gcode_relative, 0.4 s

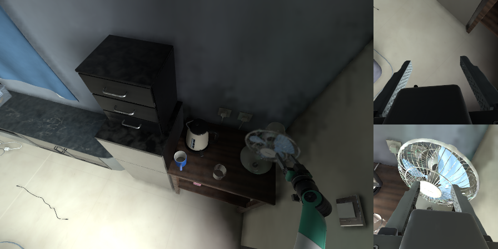R 264 -555 1137, 64 -56 -53, -66 -76 0, 51. L 239 199 948, 48 0 -88, 0 -100 0, 80. Camera 259 -38 1841, 46 -29 -84, -54 -84 0

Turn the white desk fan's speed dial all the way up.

T1 G91 G1 X-0.1 Y0.1 Z-9.3
T2 G91 G1 X-0.2 Y0.1 Z-8.3
